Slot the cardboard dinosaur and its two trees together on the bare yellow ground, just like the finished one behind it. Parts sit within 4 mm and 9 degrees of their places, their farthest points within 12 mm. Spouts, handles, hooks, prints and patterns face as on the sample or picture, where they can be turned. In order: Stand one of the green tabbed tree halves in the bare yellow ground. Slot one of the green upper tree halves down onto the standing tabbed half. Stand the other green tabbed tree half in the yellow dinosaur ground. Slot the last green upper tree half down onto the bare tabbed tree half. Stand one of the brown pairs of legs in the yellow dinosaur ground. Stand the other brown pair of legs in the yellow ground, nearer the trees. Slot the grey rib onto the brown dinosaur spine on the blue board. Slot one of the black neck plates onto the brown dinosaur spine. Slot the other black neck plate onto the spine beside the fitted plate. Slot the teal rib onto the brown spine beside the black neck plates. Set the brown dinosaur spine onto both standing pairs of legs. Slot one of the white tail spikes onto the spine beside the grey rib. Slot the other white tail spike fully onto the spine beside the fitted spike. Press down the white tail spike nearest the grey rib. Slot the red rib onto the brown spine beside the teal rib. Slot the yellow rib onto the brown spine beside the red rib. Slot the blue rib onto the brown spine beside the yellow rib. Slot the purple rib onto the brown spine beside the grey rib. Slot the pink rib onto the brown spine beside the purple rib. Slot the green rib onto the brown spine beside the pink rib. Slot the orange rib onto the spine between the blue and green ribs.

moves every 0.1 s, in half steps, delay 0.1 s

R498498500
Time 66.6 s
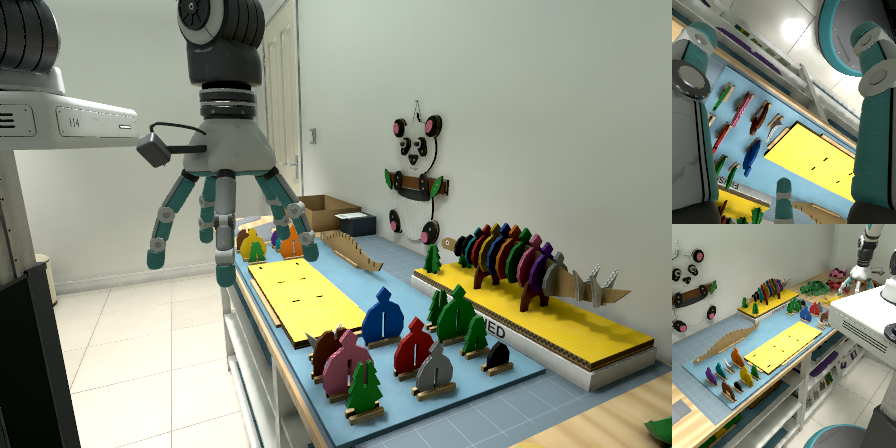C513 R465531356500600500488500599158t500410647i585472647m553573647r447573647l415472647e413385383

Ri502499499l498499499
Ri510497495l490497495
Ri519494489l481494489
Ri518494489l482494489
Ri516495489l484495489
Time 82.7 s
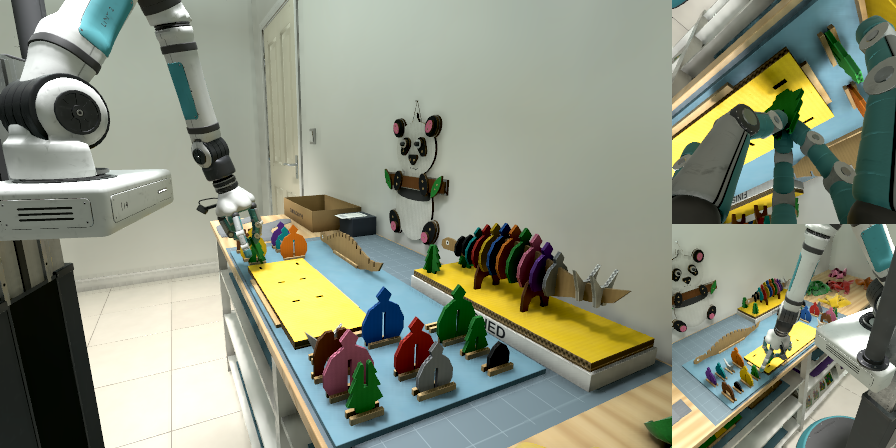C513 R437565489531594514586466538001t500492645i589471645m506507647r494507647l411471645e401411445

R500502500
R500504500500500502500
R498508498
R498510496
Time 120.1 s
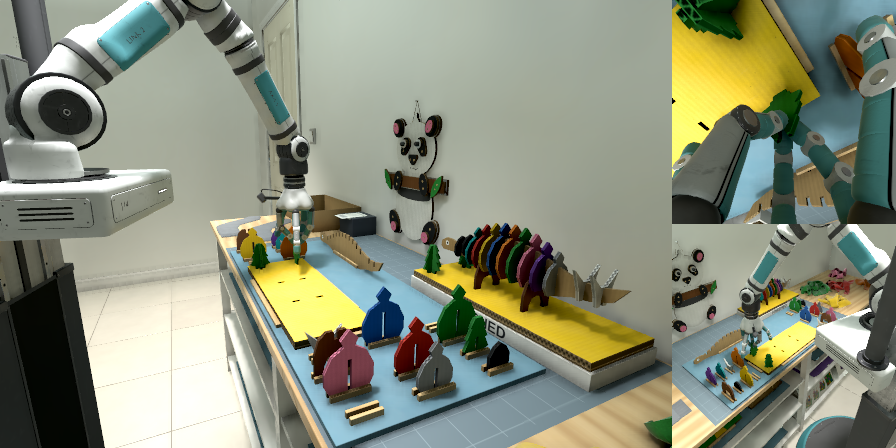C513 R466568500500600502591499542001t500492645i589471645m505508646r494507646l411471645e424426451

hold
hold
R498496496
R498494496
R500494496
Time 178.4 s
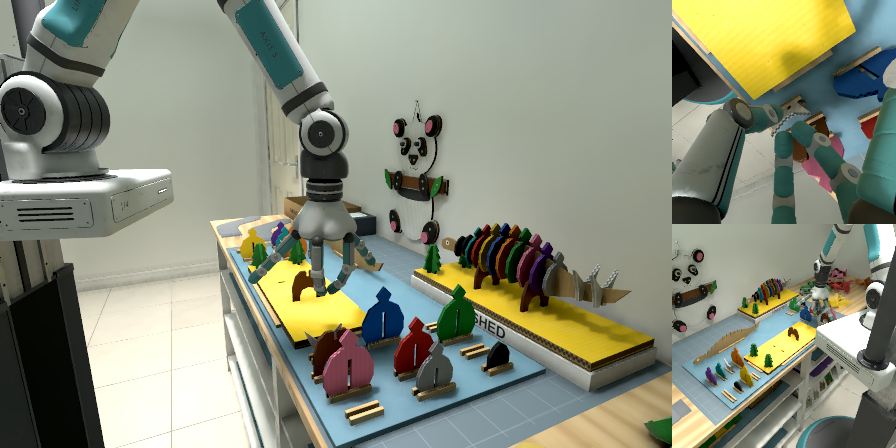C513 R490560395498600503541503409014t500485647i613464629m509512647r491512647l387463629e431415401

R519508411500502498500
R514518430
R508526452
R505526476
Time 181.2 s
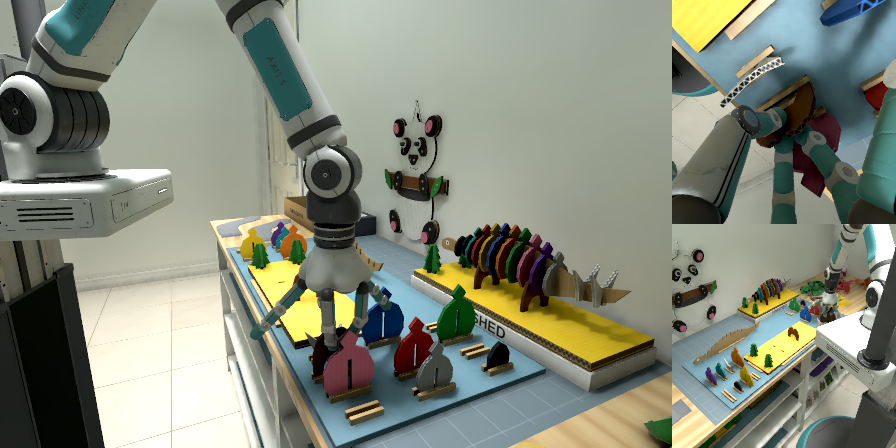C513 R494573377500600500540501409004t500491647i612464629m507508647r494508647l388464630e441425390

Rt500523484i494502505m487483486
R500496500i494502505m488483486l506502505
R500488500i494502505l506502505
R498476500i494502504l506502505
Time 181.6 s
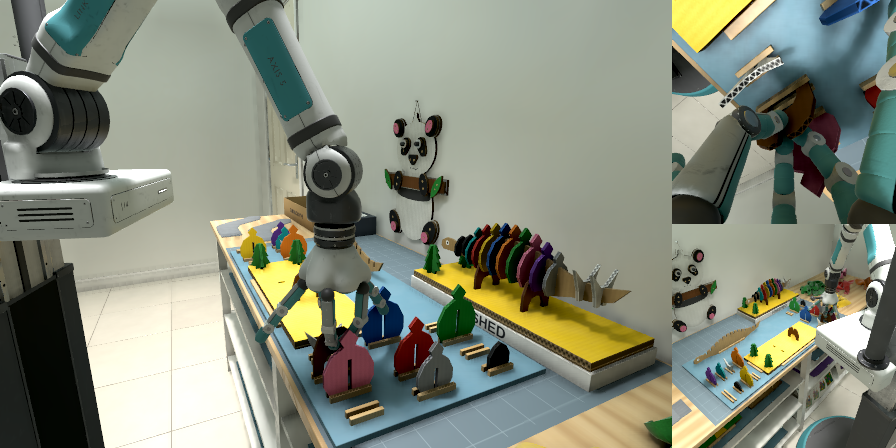C513 R494573377500600500540501409002t500492646i605466636m506508646r494508646l395466636e441425390

R498456500i494502504
R496438502i493502504r512483486
R493428518i493502504
R485426540498500498500i493502504
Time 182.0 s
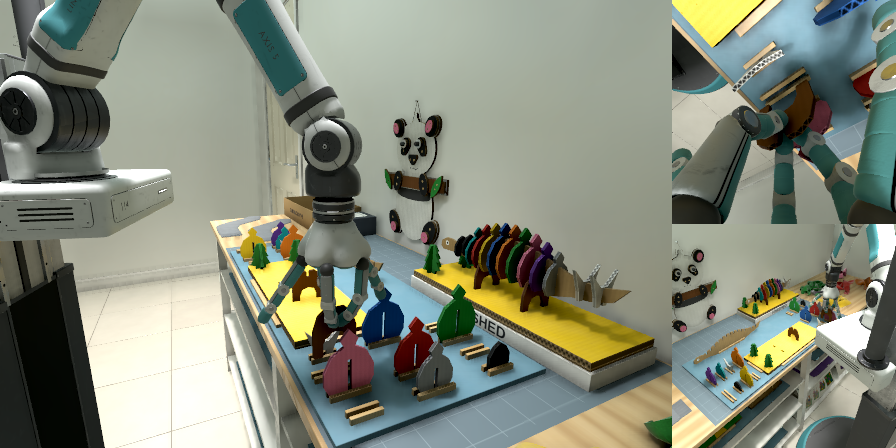C513 R494563378500600500540500409002t500492646i597468641m506508646r494508646l400467640e435419391

R476438571494500498500i494502503
R469456597492500496500i495502503
R464474611490500496500
R462486617490500496500
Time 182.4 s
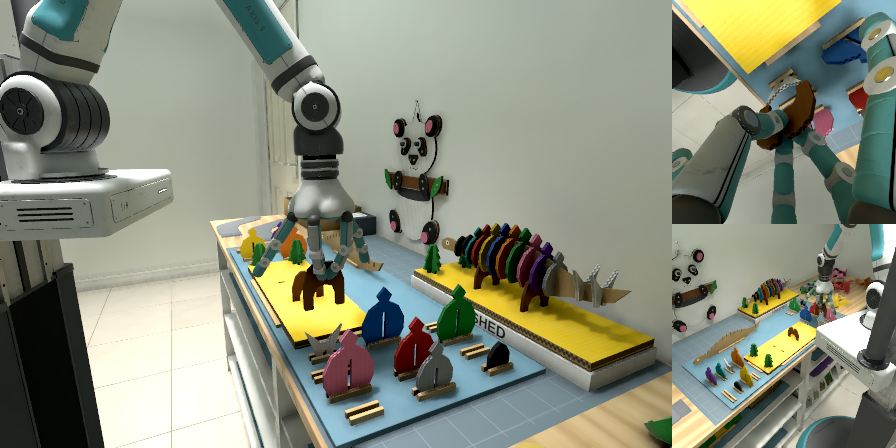C513 R488551395502600495540495409002t500492646i591471644m506508646r494508646l400467640e423410401

R462496619490500494500
R460498619488500494500
R460500619488500494500
R460500619488502494500
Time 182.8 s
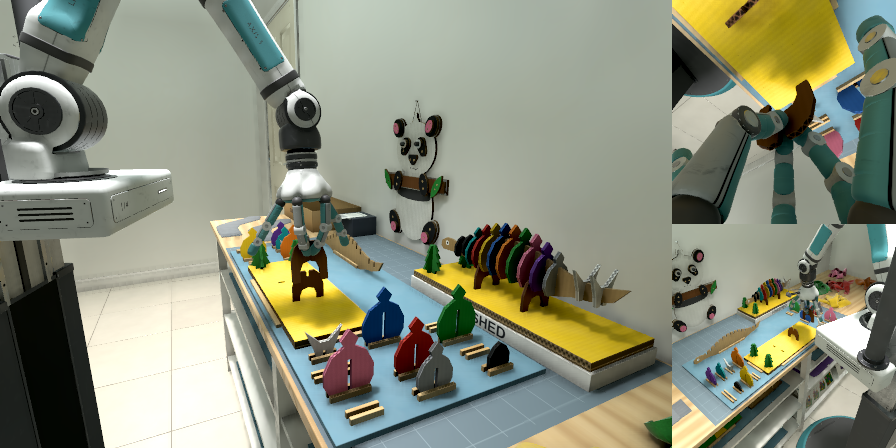C513 R480550421506599485540484410002t500492646i589471645m506508646r494508646l400467640e417407413

R460500619490502494500
R462500619490500494500
R462506617490500496500
R462514615492500496500
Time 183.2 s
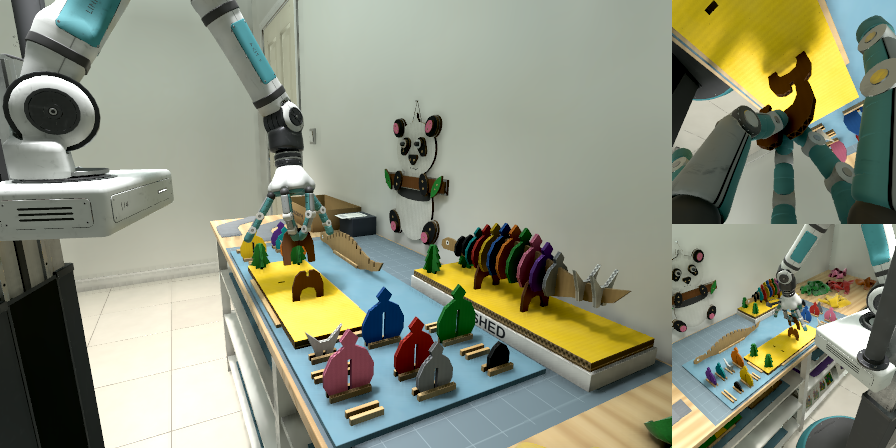C513 R472550448511596476539473412002t500492646i589471645m506508646r494508646l400467640e414409426

R467528601494500496500
R473542581494502498500
R482552551t500521485m489482486
R491556524500500500500
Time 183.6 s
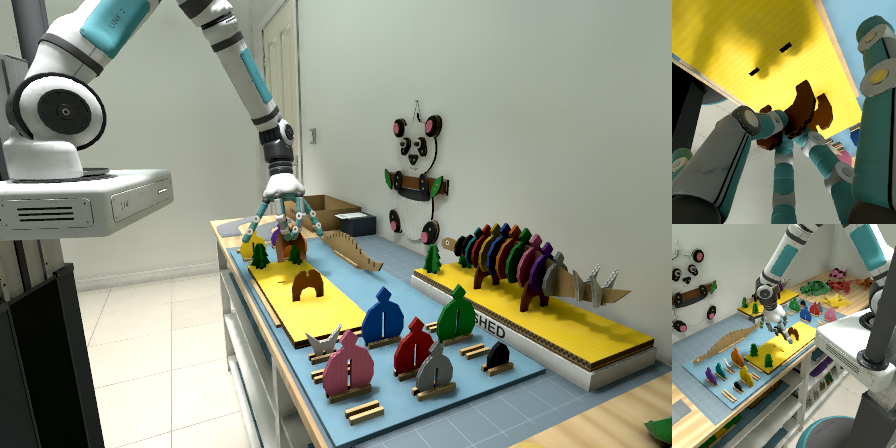C513 R465558469513594469538467414002t500492646i589471645m506508646r494508646l400467640e416415442

R496544506
R498528498
R500512498
hold
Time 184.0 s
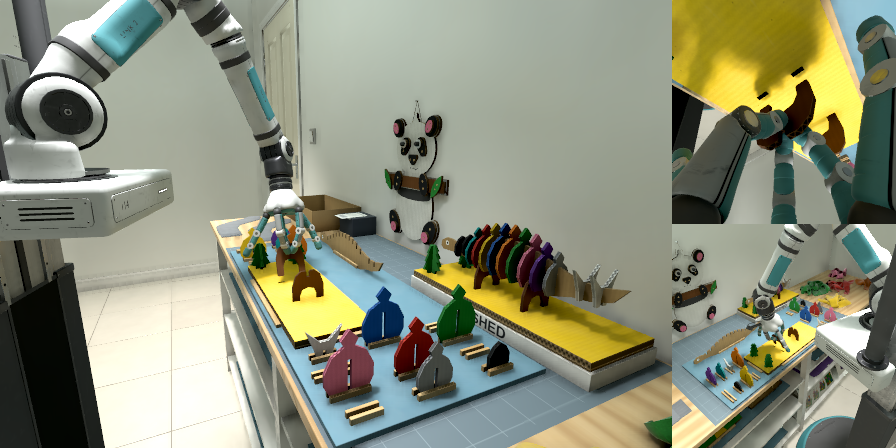C513 R465566471513594469538467414002t500492646i589471645m506508646r494508646l400467640e420421448

hold
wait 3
R498496496
hold
hold
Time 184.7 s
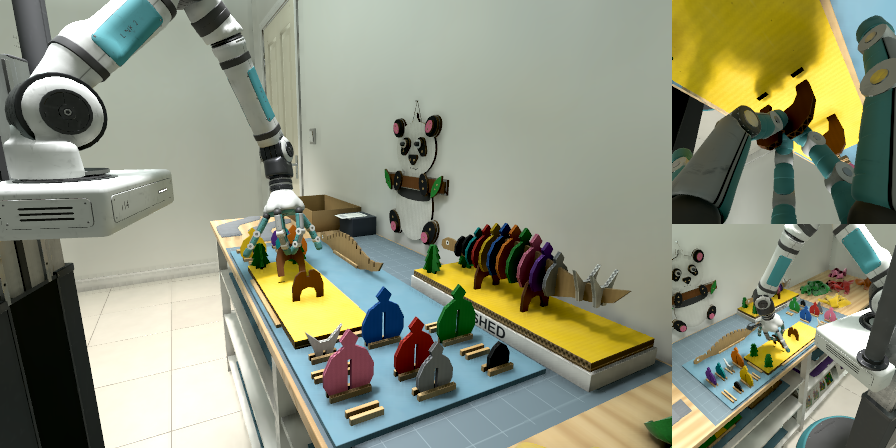C513 R465566471513594470538467414002t500492646i589471645m506508646r494508646l400467640e420421448

hold
R498506500500500496500
R498514500
R498514500
R500510500500500498500
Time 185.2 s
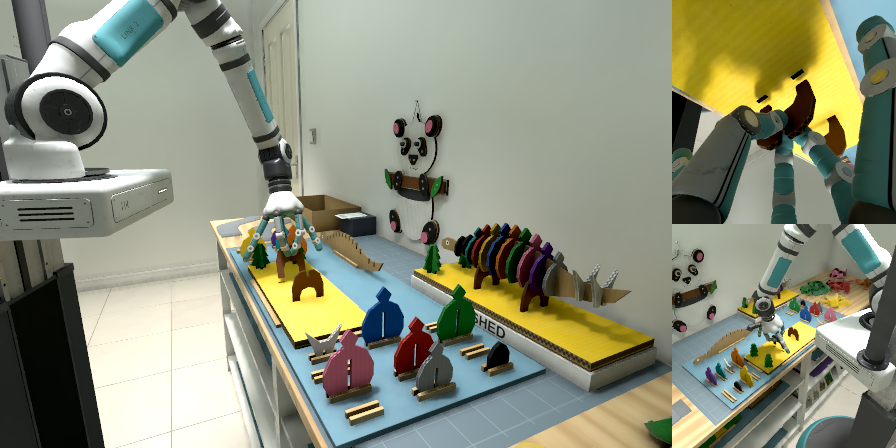C513 R465568471514594469537466414002t500492646i589471645m506508646r494508646l400467640e420422449

R498508502
R496506500
R498502498
R498500498
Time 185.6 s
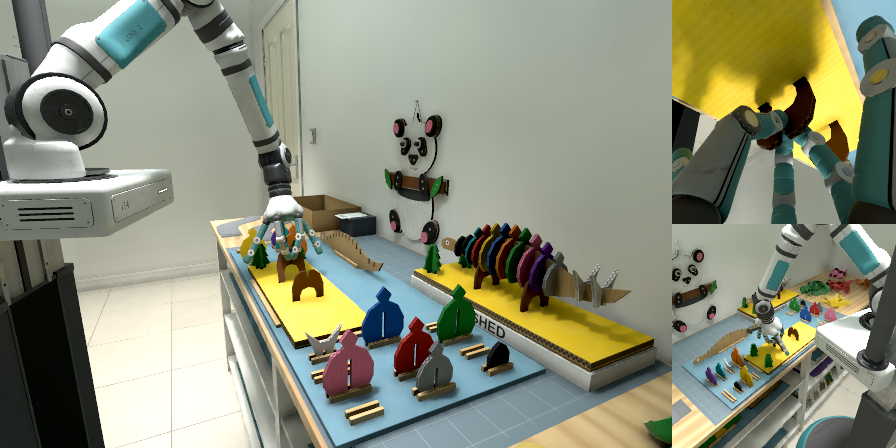C513 R465570471515594469537466414002t500492646i589471645m506508646r494508646l400467640e421424451

hold
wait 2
R498500498
R498500500
R496500502
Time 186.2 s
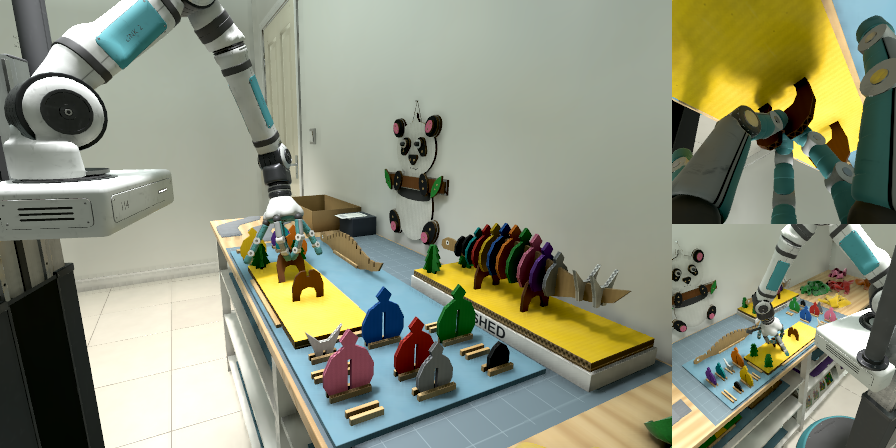C513 R465571471515594469537466414002t500492646i589471645m506508646r494508646l400467640e421424451

R496500502
Rm490482486r511482486
R496500502
hold
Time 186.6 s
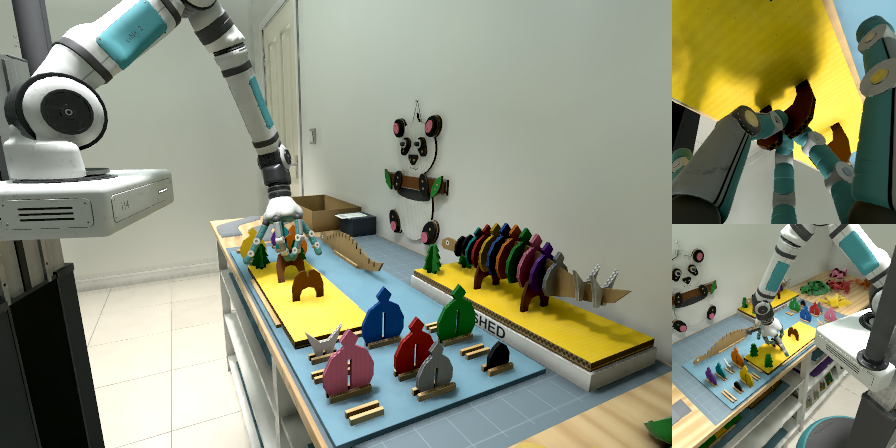C513 R464571472515594469537466414002t500492646i589471645m506508646r494508646l400467640e421424452

R496500502502500500500
R500498496510500504500
R502498490516500507500
R503496484518500507500
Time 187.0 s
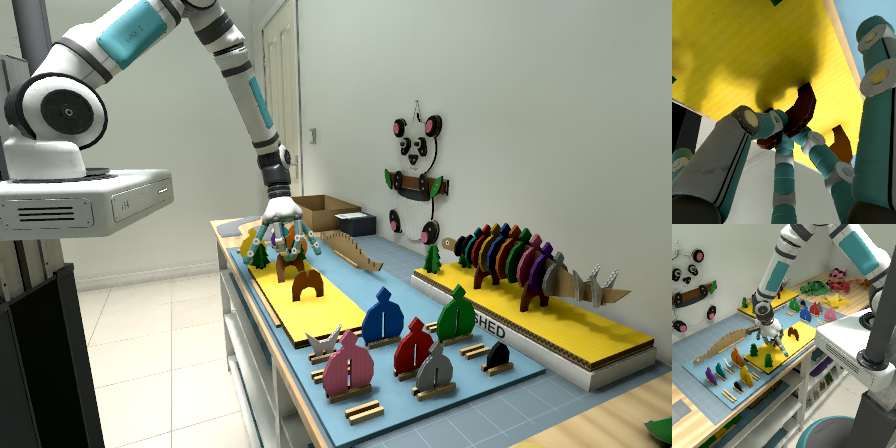C513 R464571473514595472538469413002t500492646i589471645m506507646r495508646l400467640e421424451

R503496484518500507500
R503498484516500507500
R503500484516500507500
R504502486516500507500m490483487r509483487
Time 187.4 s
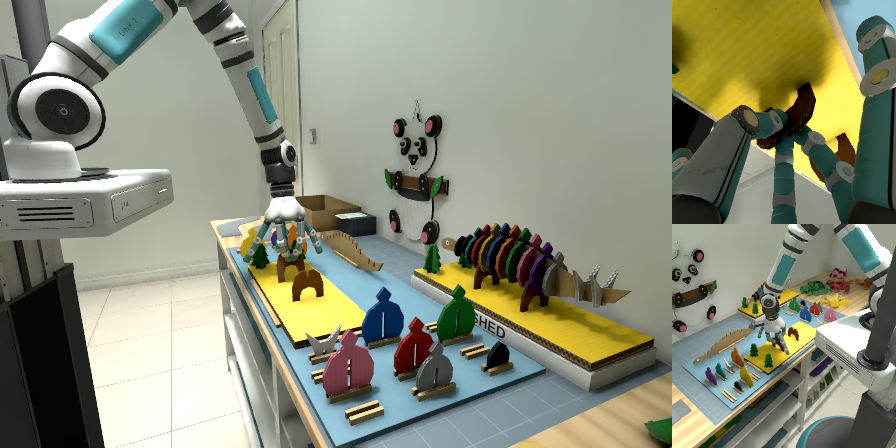C513 R465571470509598485539482410002t500491646i589471645m506507646r495507646l400467640e423421445

R504504486516500507500
R503506484514500508500
R503508484512500506500
R504512488510500504500
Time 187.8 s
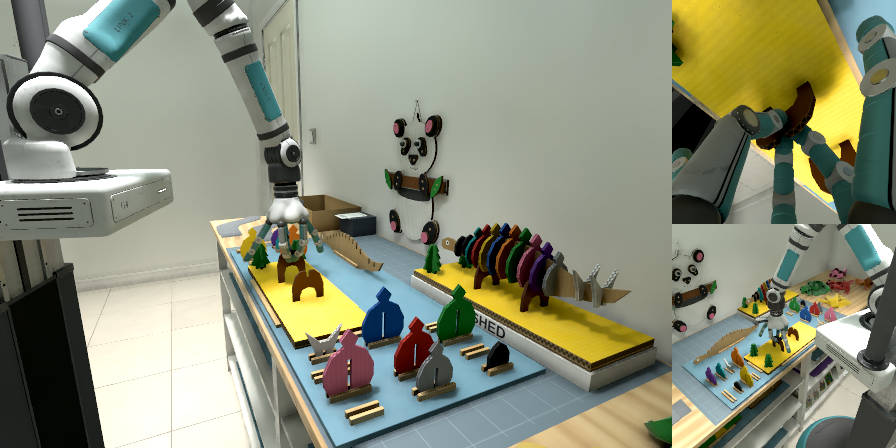C513 R466570468503600496540495408001t500491646i589471645m506507645r495507645l400467640e425419439

R502516492m491484488
R500498498500500500500t500523484m488485488r511485488
hold
R498502498
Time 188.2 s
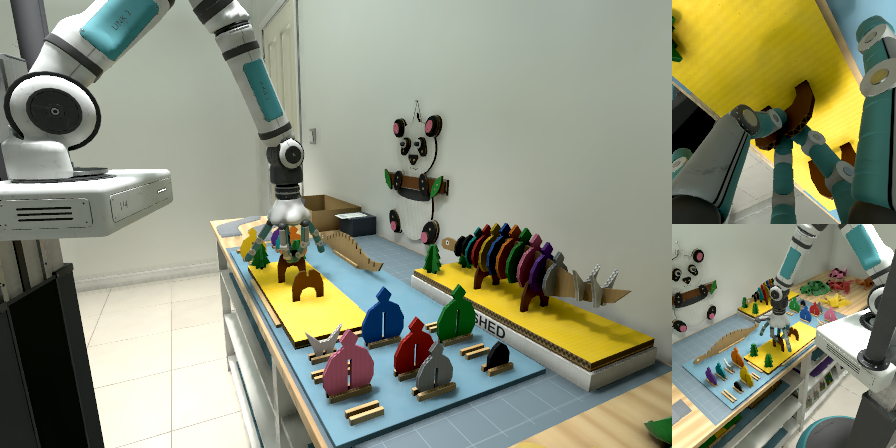C513 R467570467502600501540500408002t500490647i589471645m506506645r495506645l400467640e425418437

R498500496m487484487
hold
hold
R498496496
R496494496496500500500
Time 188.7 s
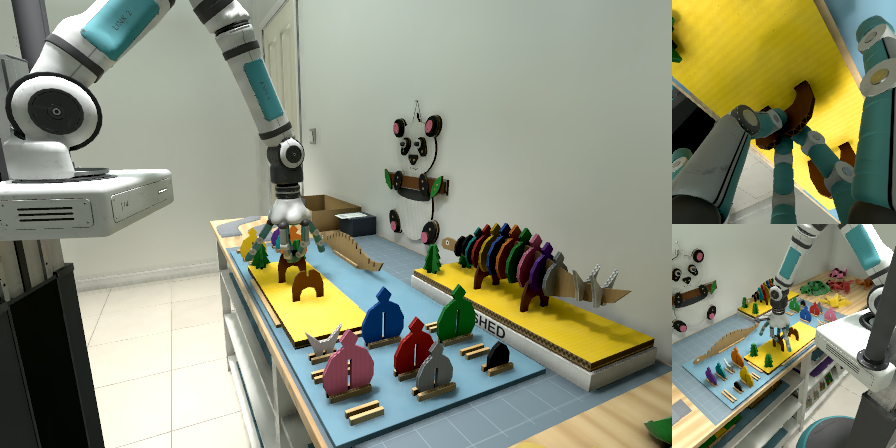C513 R467570467502600501540500408002t500491647i589471645m506506646r494507645l400467640e425419437

R492494504486500496500
R490494512476500491500
R490496514472500487500
R492498512472500487500
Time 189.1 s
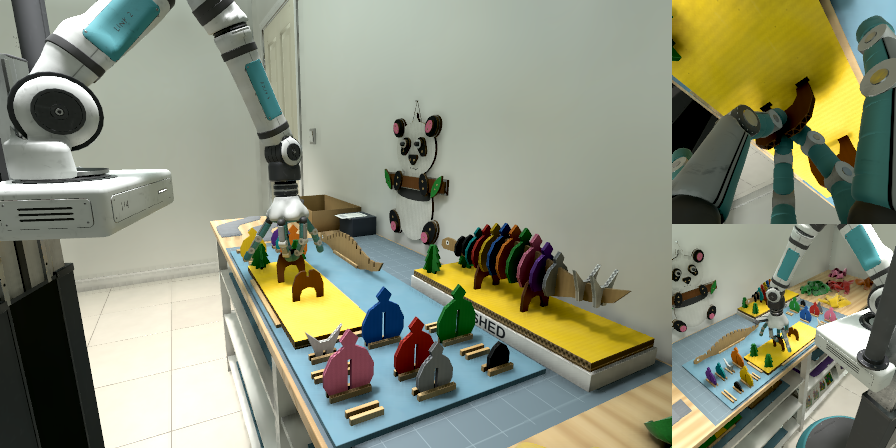C513 R466569468505599491539489409002t500491647i589471645m506506646r494507645l400467640e423419441

R494500510476500489500
R496500508482500491500
R496500502490500494500
hold
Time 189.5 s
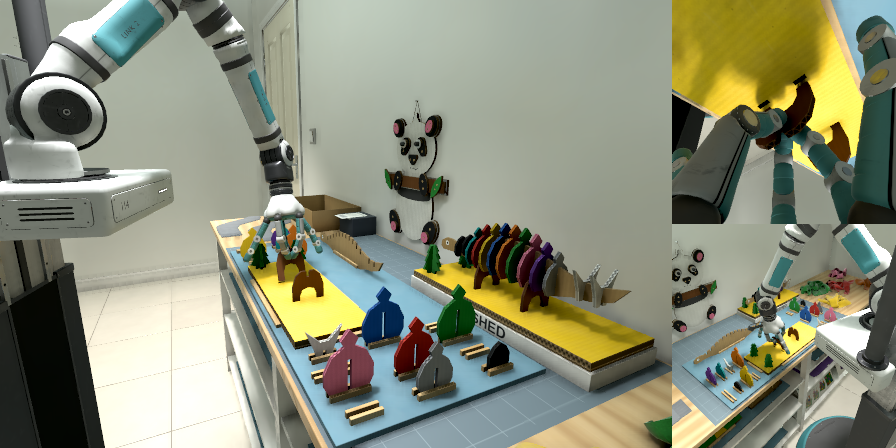C513 R465569471513595473538470413002t500491647i589471645m506506646r494507645l400467640e421422449

hold
Rt500523484m487484486r512484487
R500498498502500500500
R500498498506502500500
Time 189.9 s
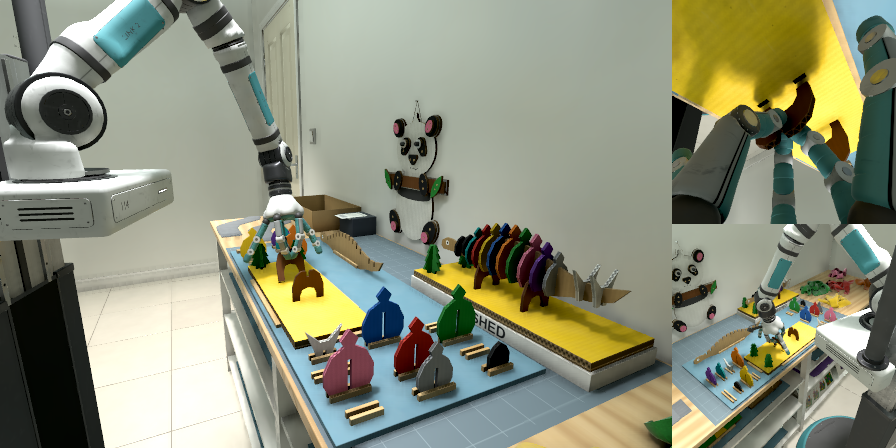C513 R465570470514595471537468413002t500491647i589471645m506506646r494507645l400467640e421423449

R500500496510504502500
R498502496
R498502500
R496502502
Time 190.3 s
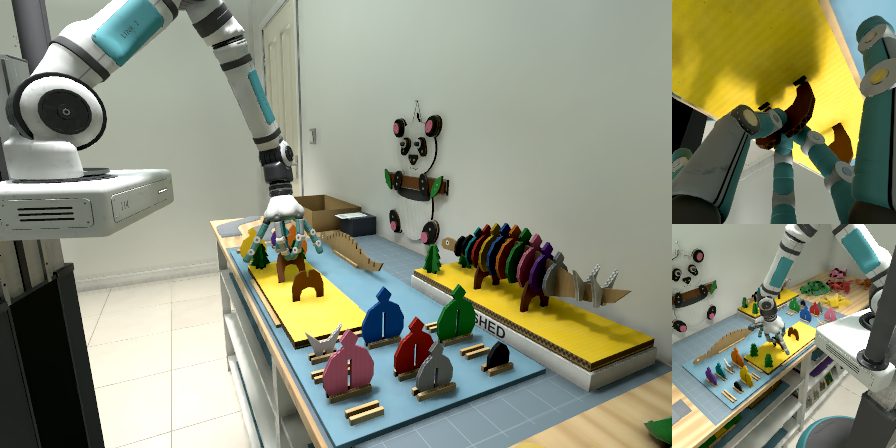C513 R465570470513596475536472411002t500491647i589471645m506506646r494507645l400467640e421422448

hold
R498500498
hold
hold
hold
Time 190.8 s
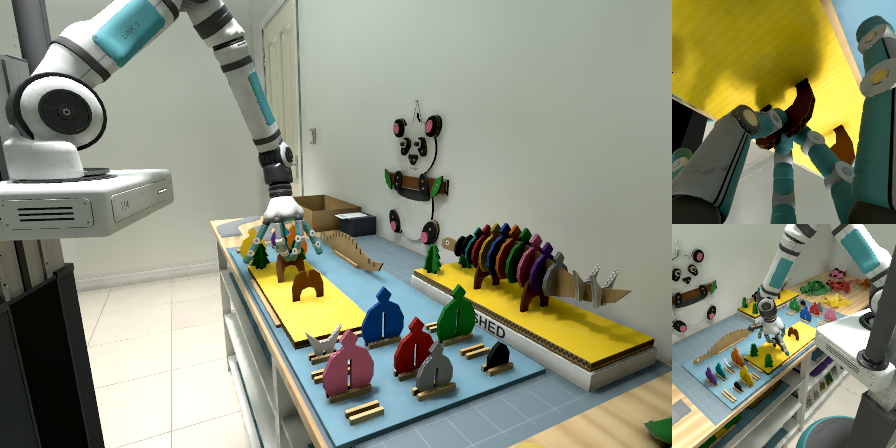C513 R465571471513596475536472411002t500491647i589471645m506506646r494507645l400467640e422422448

Rm488483485r512484486
R500498500
hold
R498498500
R496500502
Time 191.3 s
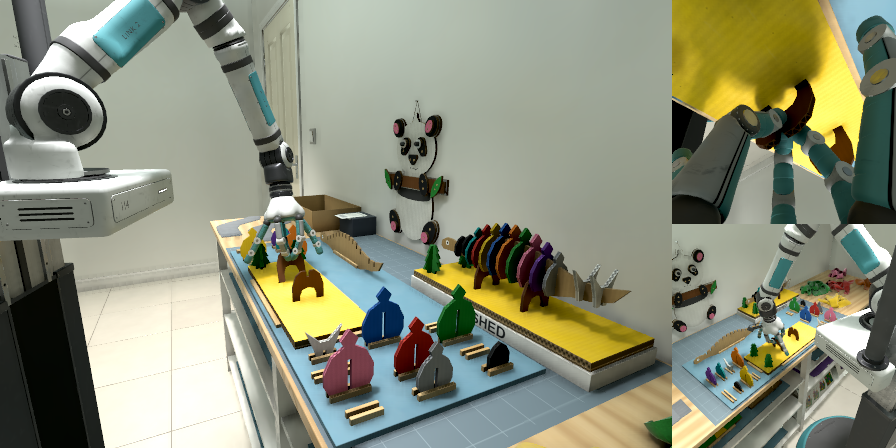C513 R465571471513596475536472411002t500490647i589471645m506506645r494507645l400467640e422422448

hold
R498500502
R498500502
R496500500
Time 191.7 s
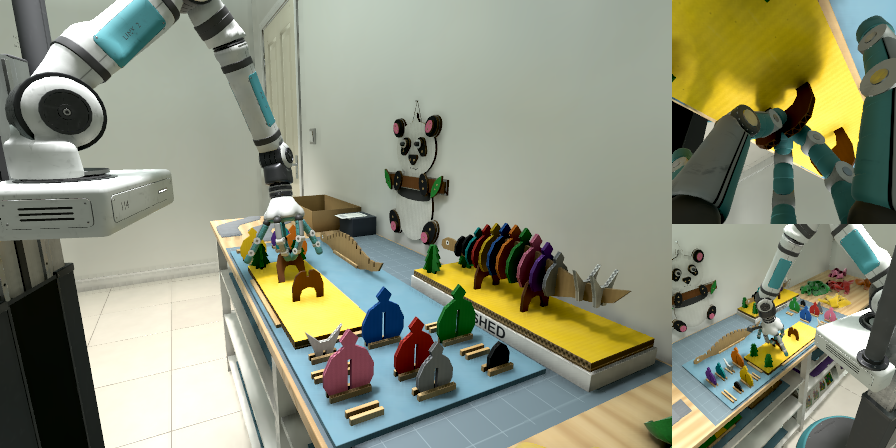C513 R465571472513596475536472411002t500490647i589471645m506506645r494506645l400467640e422423449

hold
hold
R498498500
hold
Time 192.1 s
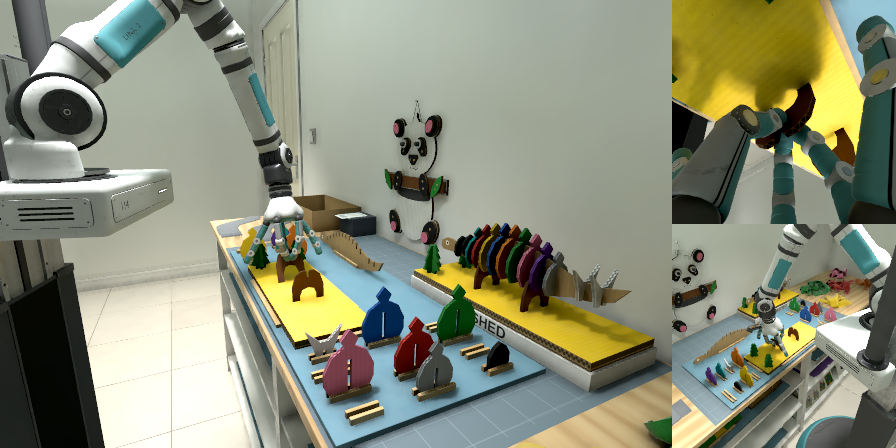C513 R464571472513596475536472411002t500490647i589471645m506506645r494506645l400467640e422423449

hold
R498498496502500502500
R500498492510500506500
R502496488518502507500t500522485
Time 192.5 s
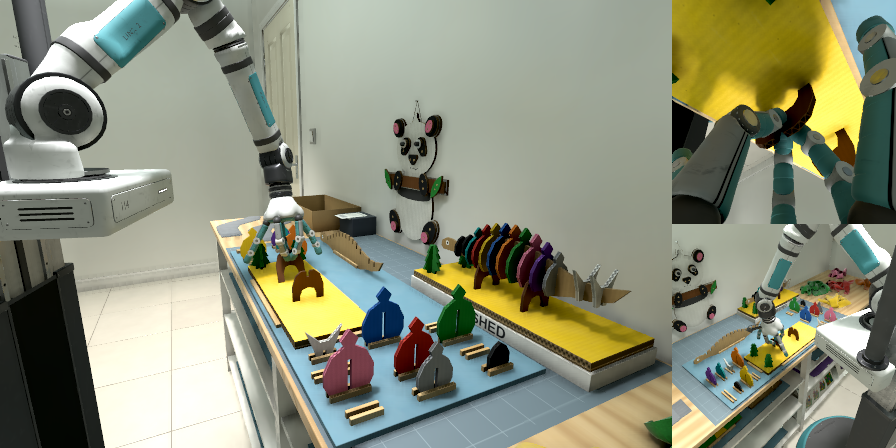C513 R464571472512596477537474411002t500490647i589471645m506506645r494506645l400467640e422423449

R503496484520502509500
R503498484520500509500
R503498484518500507500
R502500486518500507500
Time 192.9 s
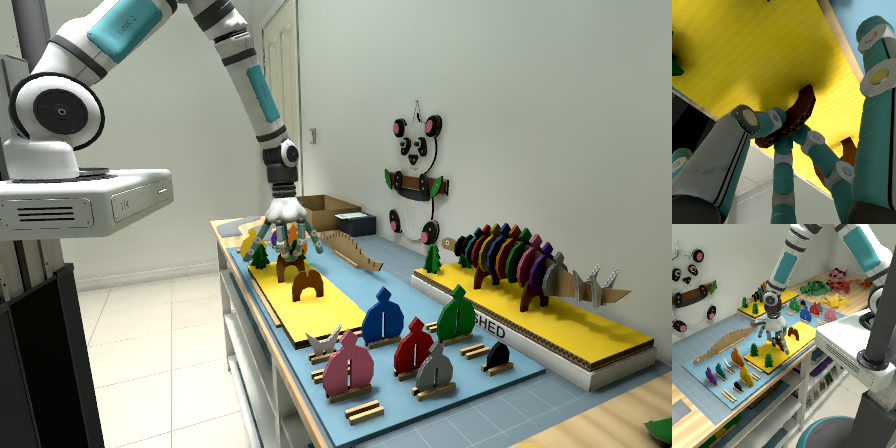C513 R465571470505599491537490408002t500490647i589471645m506506645r495506645l400467640e423420443

R502500486518500507500
R504502486518500507500
R504502486518500509500
R504504486518500509500
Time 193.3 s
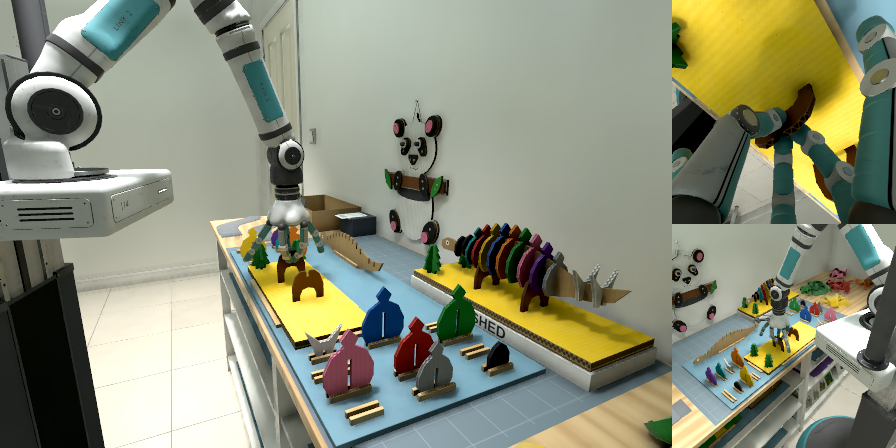C513 R466571468500600504537504407001t500490647i589471645m506506645r495506645l400467640e426419437

R502506490512500506500
R500506494
R498508498500500500500
R498510498496500498500
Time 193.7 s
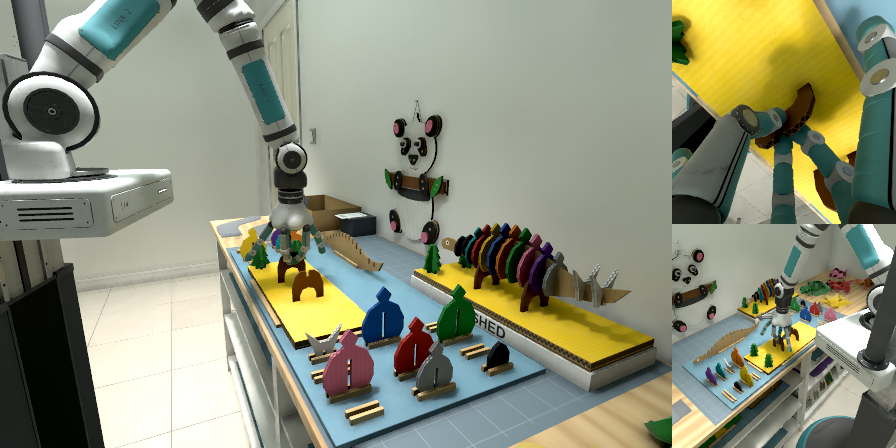C513 R467571466497599511537512408001t500490647i589471645m506505645r495506645l400467640e428419434

R498510498494500496500
R496508500494500496500
R496510500494500498500
R498510498494500498500
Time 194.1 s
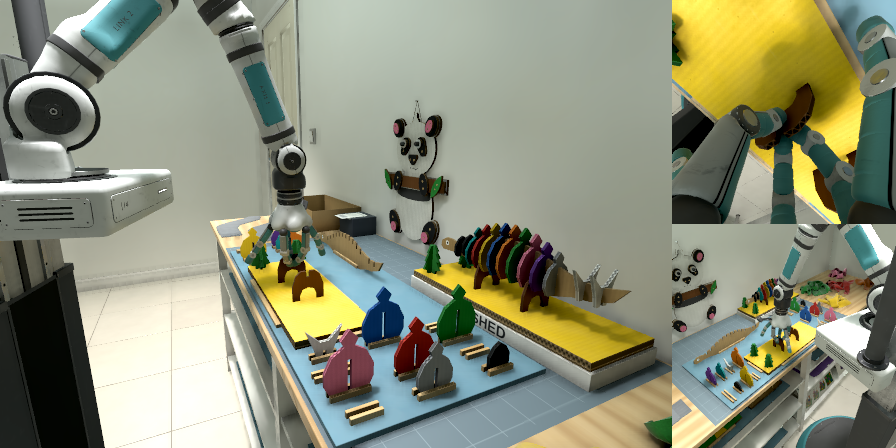C513 R467573466499600508537508407001t500490647i589471645m506505645r495506645l400467640e428420436

R498508498
hold
Rt500523484m488484487r511485488
hold
Rt500521486m489486488r510487489
R498504498t500510494m495493495r505494495
R498500498t500499500m500499500r500499500
Rm501500500r500501500
